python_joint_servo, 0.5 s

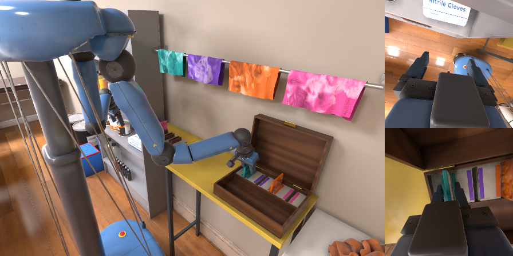R joints 30 15 92 14 -86 -34, 556 -432 68, 42 3 -91, 9 -100 0, 30. L joints 60 -9 119 12 -100 -47, 281 479 52, 25 5 -97, 18 -98 0, 94. Torso joints 755. Base. Camera -179 -928 693, 56 70 -44, 79 -62 1
right.servo_j([0.531, 0.255, 1.598, 0.246, -1.493, -0.593])
right.gripper.move(0.030)
left.servo_j([1.053, -0.157, 2.075, 0.202, -1.743, -0.821])
left.gripper.move(0.094)
torso.move(0.755)
base.move(0.000, 0.000, 0.000)

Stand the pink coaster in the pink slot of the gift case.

right.servo_j([0.531, 0.266, 1.660, 0.245, -1.563, -0.576])
